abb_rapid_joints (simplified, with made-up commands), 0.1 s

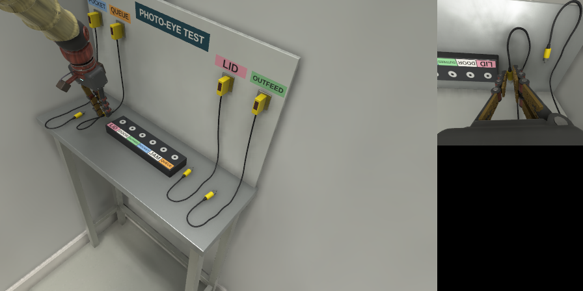R joints -26 39 40 52 -10 39 39, 734 316 60, 22 -2 -97, 9 100 0, 14. Torso joints 339. Camera 173 -290 663, 70 24 -68, 43 -89 13
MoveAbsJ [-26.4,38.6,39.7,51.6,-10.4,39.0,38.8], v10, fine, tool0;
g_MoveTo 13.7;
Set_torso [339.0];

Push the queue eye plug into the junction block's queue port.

MoveAbsJ [-26.0,37.2,40.2,52.7,-9.2,38.5,38.7], v60, fine, tool0;
g_MoveTo 0.0;
